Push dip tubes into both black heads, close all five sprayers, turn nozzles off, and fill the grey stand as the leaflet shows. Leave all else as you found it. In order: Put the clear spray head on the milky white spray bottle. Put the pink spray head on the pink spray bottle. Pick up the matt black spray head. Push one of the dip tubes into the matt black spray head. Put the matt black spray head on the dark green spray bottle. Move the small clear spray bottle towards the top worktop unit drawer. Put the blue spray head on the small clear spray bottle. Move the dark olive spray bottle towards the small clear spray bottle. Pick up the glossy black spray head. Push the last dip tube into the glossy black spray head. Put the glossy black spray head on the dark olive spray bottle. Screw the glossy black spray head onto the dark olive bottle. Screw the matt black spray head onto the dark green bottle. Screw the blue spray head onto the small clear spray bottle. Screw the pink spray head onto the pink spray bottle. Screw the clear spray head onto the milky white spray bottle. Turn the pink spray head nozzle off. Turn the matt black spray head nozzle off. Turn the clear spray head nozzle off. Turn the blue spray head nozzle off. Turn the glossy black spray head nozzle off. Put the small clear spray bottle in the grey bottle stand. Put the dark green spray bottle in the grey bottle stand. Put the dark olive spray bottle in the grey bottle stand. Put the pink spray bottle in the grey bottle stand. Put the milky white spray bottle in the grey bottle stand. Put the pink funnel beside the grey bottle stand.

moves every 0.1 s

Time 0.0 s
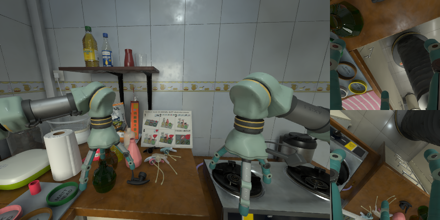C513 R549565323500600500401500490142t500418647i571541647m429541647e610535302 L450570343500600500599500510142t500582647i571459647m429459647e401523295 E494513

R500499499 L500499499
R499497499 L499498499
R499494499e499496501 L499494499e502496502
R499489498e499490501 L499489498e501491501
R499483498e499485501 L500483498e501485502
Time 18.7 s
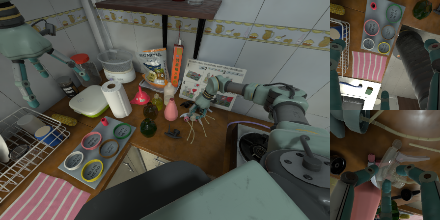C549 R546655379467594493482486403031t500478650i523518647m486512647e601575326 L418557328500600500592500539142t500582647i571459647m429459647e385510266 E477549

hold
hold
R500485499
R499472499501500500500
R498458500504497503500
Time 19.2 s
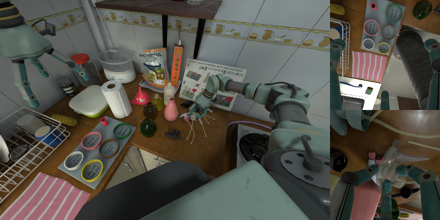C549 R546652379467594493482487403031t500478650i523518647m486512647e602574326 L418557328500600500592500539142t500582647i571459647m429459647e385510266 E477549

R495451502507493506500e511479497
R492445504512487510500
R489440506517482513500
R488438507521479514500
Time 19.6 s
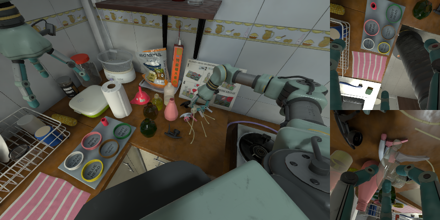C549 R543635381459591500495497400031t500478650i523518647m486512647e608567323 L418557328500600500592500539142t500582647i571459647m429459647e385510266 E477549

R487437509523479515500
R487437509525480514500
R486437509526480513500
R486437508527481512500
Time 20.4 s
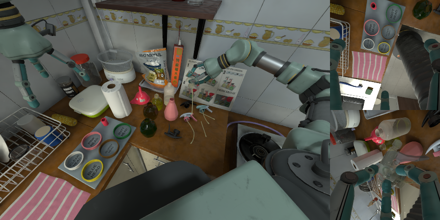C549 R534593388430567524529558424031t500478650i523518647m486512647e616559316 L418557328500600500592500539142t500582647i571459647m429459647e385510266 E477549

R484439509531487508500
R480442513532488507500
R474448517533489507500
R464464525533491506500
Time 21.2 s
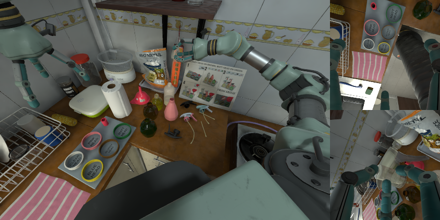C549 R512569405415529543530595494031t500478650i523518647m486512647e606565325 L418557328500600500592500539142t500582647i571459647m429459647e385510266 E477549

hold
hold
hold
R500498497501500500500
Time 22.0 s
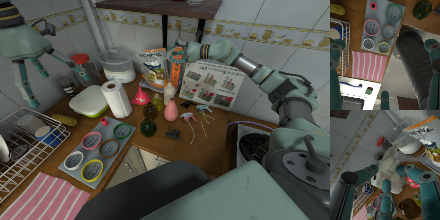C549 R508571408414523546529596505031t500478650i523518647m486512647e603569327 L418557328500600500592500539142t500582647i571459647m429459647e385510266 E477549

R498510498501500500500
R498514497
R498516498
R498518498
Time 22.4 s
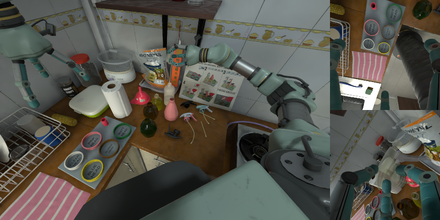C549 R508576408414523546529596506031t500478650i523518647m486512647e603571326 L418557328500600500592500539142t500582647i571459647m429459647e385510266 E477549

R498521499
R497526499499500500500
R497529500498500500500
R497531501497500500500
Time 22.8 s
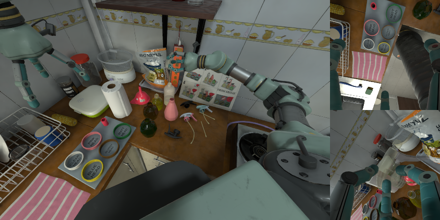C549 R507584409414523545529596505031t500478650i523518647m486512647e602576326 L418557328500600500592500539142t500582647i571459647m429459647e385510266 E477549

R498532502496501499500
R498532503496501499500
R498532504496501499500
R497532505495501499500
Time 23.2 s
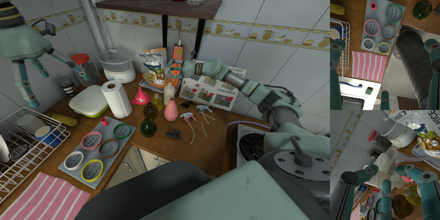C549 R507594410414526545529596501031t500478650i523518647m486512647e599581326 L418557328500600500592500539142t500582647i571459647m429459647e385510266 E477549

R497531506495501499500
R496531507495501499500
R497529506
R497520504498500499500
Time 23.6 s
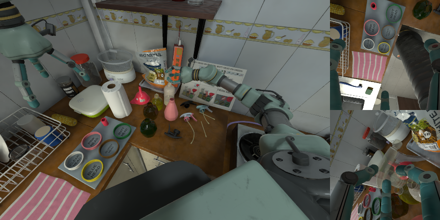C549 R506606413415529544530595495031t500478650i523518647m486512647e594586327 L418557328500600500592500539142t500582647i571459647m429459647e385510266 E477549

hold
R499502499500500499500
hold
hold
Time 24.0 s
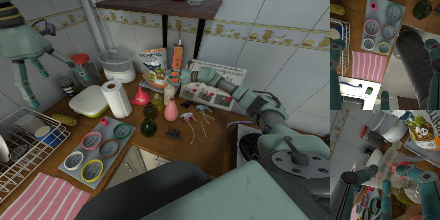C549 R506610414415530544531595494031t500478650i523518647m486512647e593587327 L418557328500600500592500539142t500582647i571459647m429459647e385510266 E477549

hold
R499501499
R499505499500499500500
R499506499
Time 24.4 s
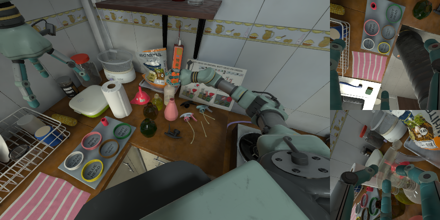C549 R506611414415530543531595494031t500478650i523518647m486512647e592588327 L418557328500600500592500539142t500582647i571459647m429459647e385510266 E477549

R500505498
R501502498
R503500497
R504499497
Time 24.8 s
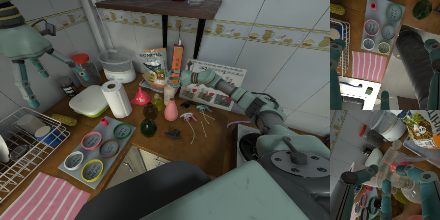C549 R506613414415530543531595494031t500478650i523518647m486512647e592589327 L418557328500600500592500539142t500582647i571459647m429459647e385510266 E477549

R505498497
R505498497
R504498497
hold
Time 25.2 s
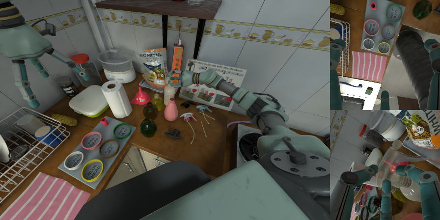C549 R508613413415530543531595494031t500478650i523518647m486512647e593589326 L418557328500600500592500539142t500582647i571459647m429459647e385510266 E477549

R501499498
hold
R500500498
R500500498500500502500
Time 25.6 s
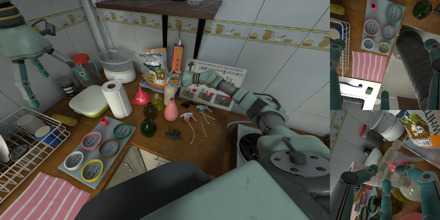C549 R508613413415530543531595494031t500478650i523518647m486512647e593589326 L418557328500600500592500539142t500582647i571459647m429459647e385510266 E477549

R501500498501500504500
R503500498502500508500
R504501497502500511500
R504502497502500513500
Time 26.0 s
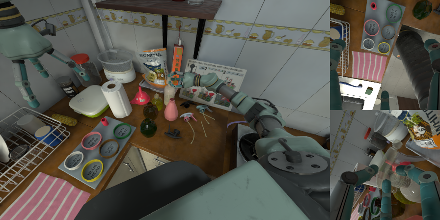C549 R509614413412522543522597495031t500478650i523518647m486512647e592594324 L418557328500600500592500539142t500582647i571459647m429459647e385510266 E477549

R504502497503500513500
R503502498503500511500
R502502498502501510500
R501501498
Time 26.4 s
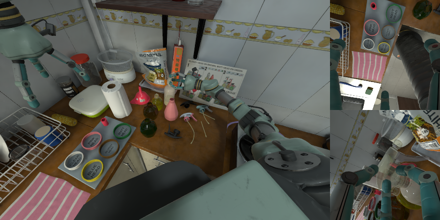C549 R510615413411509544509600498031t500478650i523518647m486512647e589601321 L418557328500600500592500539142t500582647i571459647m429459647e385510266 E477549

hold
R501499498501500501500
hold
R500498498
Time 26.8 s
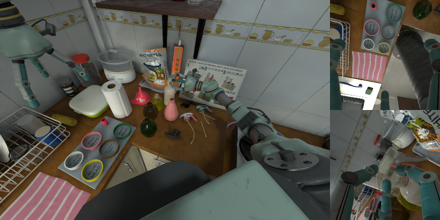C549 R511615413411507544507600499031t500478650i523518647m486512647e588603320 L418557328500600500592500539142t500582647i571459647m429459647e385510266 E477549

hold
R498499498
R498500499500499499500
R497502499
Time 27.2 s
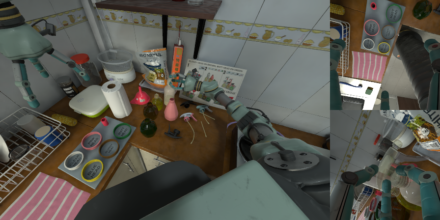C549 R510615413410507544507600499031t500478650i523518647m486512647e587603321 L418557328500600500592500539142t500582647i571459647m429459647e385510266 E477549

R498502499
R498502498
hold
hold
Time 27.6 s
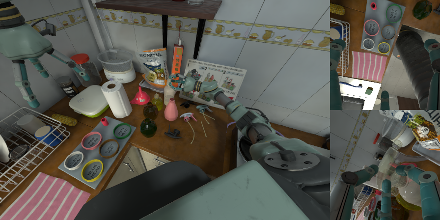C549 R510616413410508543508600498031t500478650i523518647m486512647e587603321 L418557328500600500592500539142t500582647i571459647m429459647e385510266 E477549

hold
hold
R499500498t500503499i499498500m502497499
Rt500501500i500501500m500500501
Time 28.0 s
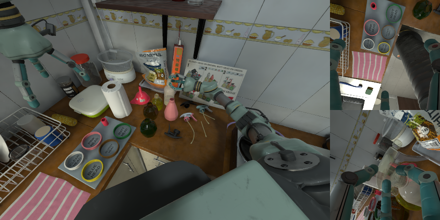C549 R510616413410508543508600499031t500477651i523517647m486512647e587603321 L418557328500600500592500539142t500582647i571459647m429459647e385510266 E477549

R499501497t500499500i501501500m499501500
R499501497t500498500i503502500m497502500
R499502497t500497499i504503500m496503500
R499502497t500491498i507503500m491505500
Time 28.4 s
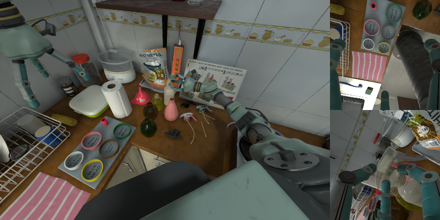C549 R510617413410507543508600499037t500473650i526519647m485511647e586603321 L418557328500600500592500539142t500582647i571459647m429459647e385510266 E477549

R499502497t500485495i513505499m482510499
R499502497t500483496i515506500m475514499
R499503497t500492498i510503500m476516499
R499501497t500499500i504500500m489508500
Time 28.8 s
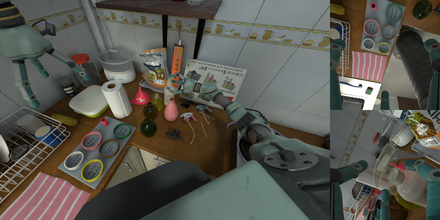C549 R509618412410508543508600498072t500457646i540524647m463522646e586604321 L418557328500600500592500539142t500582647i571459647m429459647e385510266 E477549

Ri498498499m501499500
Rt500502500i495497499m506496501
R500498498i495497500
hold
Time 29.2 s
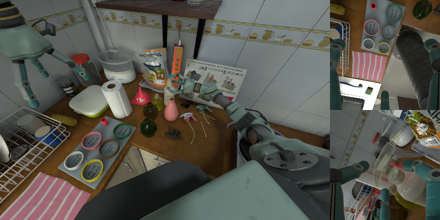C549 R509619412410508543508600499066t500460647i536521647m464521646e586604320 L418557328500600500592500539142t500582647i571459647m429459647e385510266 E477549

hold
Ri499499500
R505497495t500498500i501500500m499501500
R516496490
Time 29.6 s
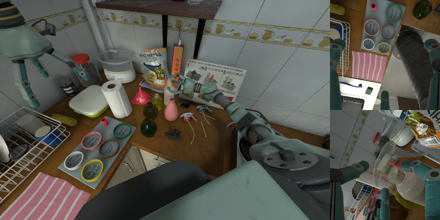C549 R510618412410508543508600499066t500459647i535520647m465521646e587604320 L418557328500600500592500539142t500582647i571459647m429459647e385510266 E477549

R527496485499500499500
R532496482497500499500
R531498480491500496500
R525503479482500491500
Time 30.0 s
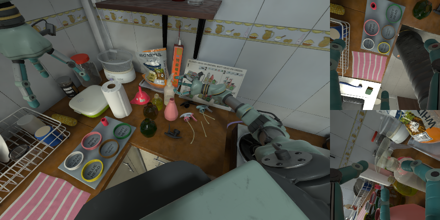C549 R520618406411513543511599492067t500458646i536521647m464521646e596602315 L418557328500600500592500539142t500582647i571459647m429459647e385510266 E477549

R518508478474501487500
R514512479470502484500
R512513479468504483500
R512513480468506482500
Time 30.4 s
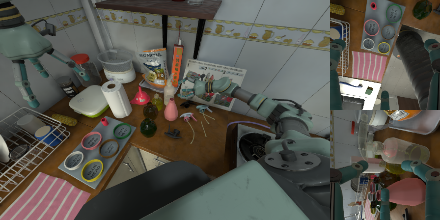C549 R525623399416542535527587459068t500458646i536521647m464521646e606587316 L418557328500600500592500539142t500582647i571459647m429459647e385510266 E477549

R511513480469508482500
R511513480470510481500
R511514480470511480500
R511514481471513479500
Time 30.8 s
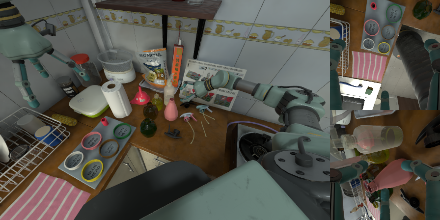C549 R529630393432569524537560429068t500458646i536521647m464521646e608575320 L418557328500600500592500539142t500582647i571459647m429459647e385510266 E477549

R510514481473514478500
R509513481475515477500
R509513481476516477500
R509514481477517476500
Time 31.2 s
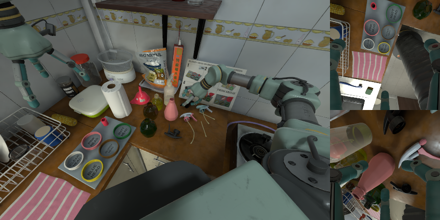C549 R534635386456589510534527410068t500458646i536521647m464521646e604570325 L418557328500600500592500539142t500582647i571459647m429459647e385510266 E477549

R509515481479518475500
R508515481480518474500
R507511484485515478500
R504506490491510486500
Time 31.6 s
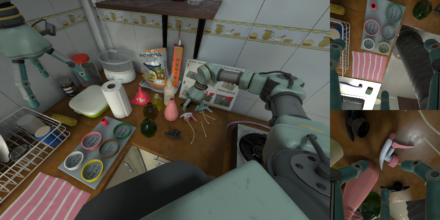C549 R537641381480598497520501402068t500458646i536521647m464521646e596568332 L418557328500600500592500539142t500582647i571459647m429459647e385510266 E477549

hold
hold
hold
hold
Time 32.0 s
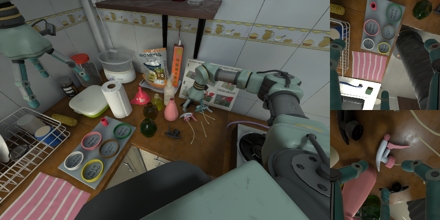C549 R538641380485599494516497401068t500458646i536521647m464521646e595567333 L418557328500600500592500539142t500582647i571459647m429459647e385510266 E477549

R496515497500499500500
R493532495500498501500
R491543494
R492543495
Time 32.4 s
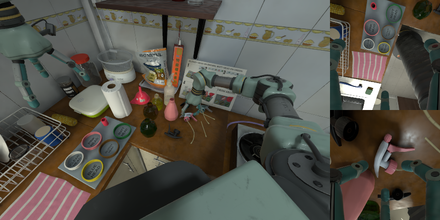C549 R536652379484599494518496402068t500458646i536521647m464521646e592572333 L418557328500600500592500539142t500582647i571459647m429459647e385510266 E477549

R494536496501499500500
R495528496
R497517497
hold
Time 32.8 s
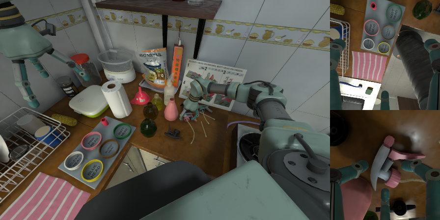C549 R534661378485599494518497402068t500458646i536521647m464521646e589578333 L418557328500600500592500539142t500582647i571459647m429459647e385510266 E477549

hold
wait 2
Rt500507502i495497501m504497502
Rt500505503i496498502
Rt500505503i496498502
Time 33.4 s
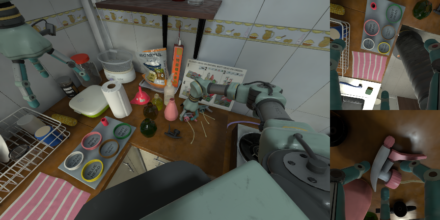C549 R534662378485599494518497402061t500462648i533519648m466519648e589578333 L418557328500600500592500539142t500582647i571459647m429459647e385510266 E477549

Rt500505502i496498501m504498501
Rt500506502i496498502m504498502
Rt500508500i496498501m504498501
Rt500510499i496498501m504498501
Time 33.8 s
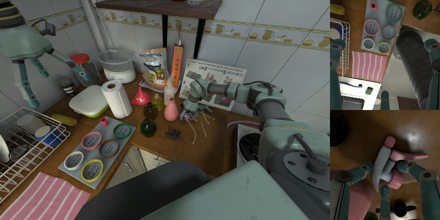C549 R534662378485599494518497402050t500469651i529517650m471517650e589578333 L418557328500600500592500539142t500582647i571459647m429459647e385510266 E477549

Rt500511499i495497501m504497501
Rt500510499i495497501m504497501
Rt500510499i495496501m505497501
Rt500512497i494495499m505496500
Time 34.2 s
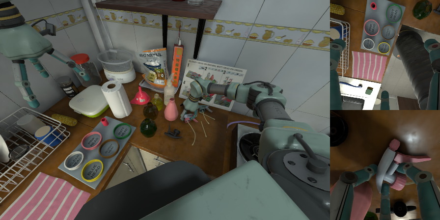C549 R534662378485599494518497402041t500477651i526516651m473516651e589578333 L418557328500600500592500539142t500582647i571459647m429459647e385510266 E477549

Rt500514496i494493499m505495500
Rt500517493m505494499
Rt500518492
R500492499m503495499
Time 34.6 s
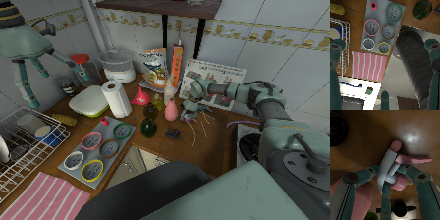C549 R534661378485599494518497402038t500480650i525518652m476517652e589578333 L418557328500600500592500539142t500582647i571459647m429459647e385510266 E477549

R499479499
R499467499501500501500
R499459498501499502500
R497456497503494506500
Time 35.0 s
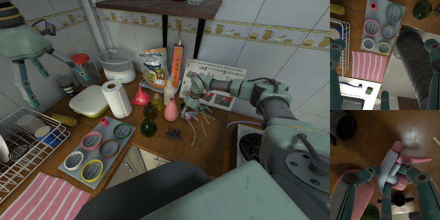C549 R534653378484599495519498402038t500481650i525520653m476518652e592574333 L418557328500600500592500539142t500582647i571459647m429459647e385510266 E477549

R494453495506487513500
R491452494510481519500
R490453494512478522500
R490454494514477523500
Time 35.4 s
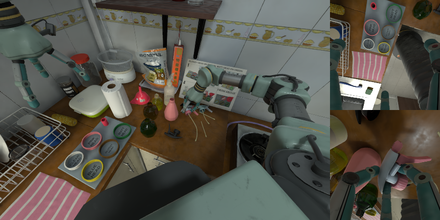C549 R531638377467594500535512407038t500482650i525520653m476518652e601569329 L418557328500600500592500539142t500582647i571459647m429459647e385510266 E477549

R490455494516477523500e525491482
R489455494518478523500e524490482
R489455493520480522500e522492482 L499499498
R489455493521481522500
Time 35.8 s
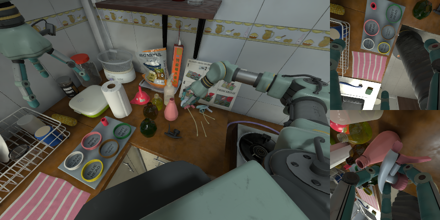C549 R528625376446584504550537422038t500482650i526520653m476518652e609565322 L418557328500600500592500539142t500582647i571459647m429459647e385510266 E477549

R489456493522482521500
R489456494524483521500
R489457494525484520500
R489457494526486520500
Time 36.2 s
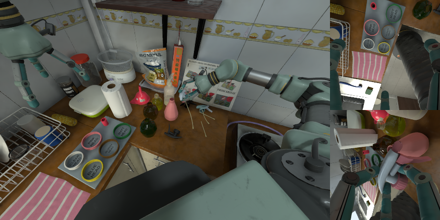C549 R523610375425566511551567446038t500482649i525520653m476518652e616564316 L418557328500600500592500539142t500582647i571459647m429459647e385510266 E477549

R489457494527487520500
R488456494528489520500
R488456494529491519500
R488456494530493519500
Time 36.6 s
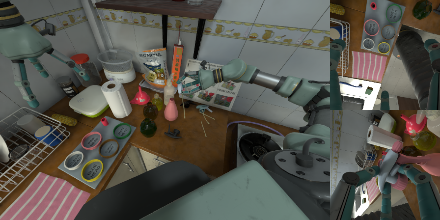C549 R519593373410540516537591482038t500482649i525520653m476518652e619564311 L418557328500600500592500539142t500582647i571459647m429459647e385510266 E477549

R488457494531494519500
R488457494531496518500
R487457494531497518500
R490464495526499515500
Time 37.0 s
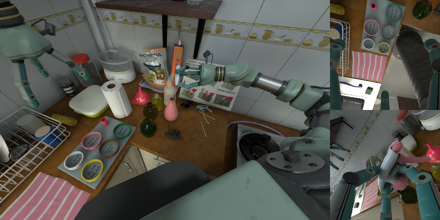C549 R514578372403513520517597518038t500482649i525520653m476518652e620568309 L418557328500600500592500539142t500582647i571459647m429459647e385510266 E477549

R494478496517500510500
hold
hold
R499498498
